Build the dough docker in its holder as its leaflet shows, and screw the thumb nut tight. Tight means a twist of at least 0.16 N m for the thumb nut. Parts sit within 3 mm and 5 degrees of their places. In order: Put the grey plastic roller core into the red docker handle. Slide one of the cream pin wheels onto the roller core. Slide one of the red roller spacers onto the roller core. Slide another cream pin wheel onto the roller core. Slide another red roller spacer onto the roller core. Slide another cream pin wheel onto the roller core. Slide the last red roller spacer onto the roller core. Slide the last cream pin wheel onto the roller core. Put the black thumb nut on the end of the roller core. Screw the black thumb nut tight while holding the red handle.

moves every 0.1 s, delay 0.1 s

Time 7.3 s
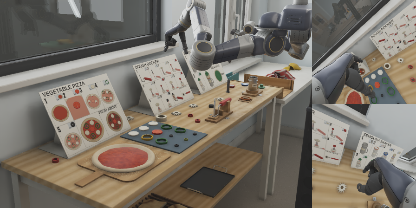C517 R606618839483598490441498581021t515520624i516571625m506543574r490541566l479539560e700594797 L521580707500600500582500442071t515512623i515396624m506456575r490460566l478461560e544570624

R513533533498508503500e499514492
R513534532497508503500e497512494
R512533533497508504500e495510495
R512532533498508504500e492508497
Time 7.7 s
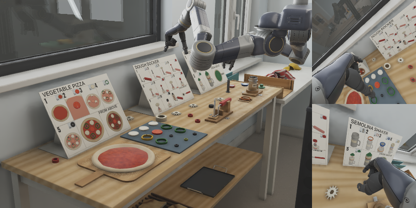C517 R611634854476596488451499587024t515520624i516574625m506544574r490541566l479539560e700601793 L521580707500600500582500442071t515512623i515396624m506456575r490460566l478461560e544570624

R511531531498508504500e491506499
R511529528498507504500
R508522521499506503500
R506514514500504501500
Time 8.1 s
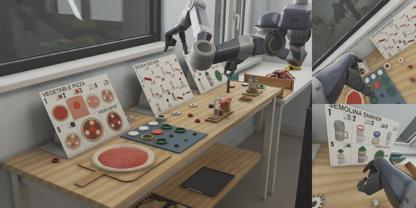C517 R616647867470594487461501592024t515520624i516574625m506544574r490541566l479539560e697604792 L521580707500600500582500442071t515512623i515396624m506456575r490460566l478461560e544570624

R503506506500502501500
R501500501
hold
hold
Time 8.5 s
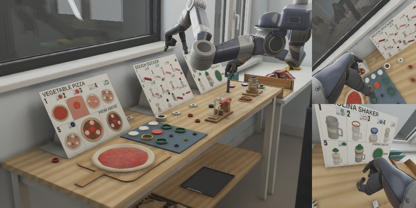C517 R617650870468594487464500593024t515520624i516574625m506544574r490541566l479539560e695604793 L521580707500600500582500442071t515512623i515396624m506456575r490460566l478461560e544570624

hold
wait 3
R501498498
hold
hold
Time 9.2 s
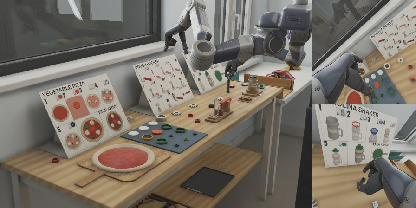C517 R617650870468594487464500593024t515520624i516574625m506544574r490541566l479539560e695604793 L521580707500600500582500442071t515512623i515396624m506456575r490460566l478461560e544570624

hold
R502501500500503500500
R503503500500506500500
R503506501500510500500
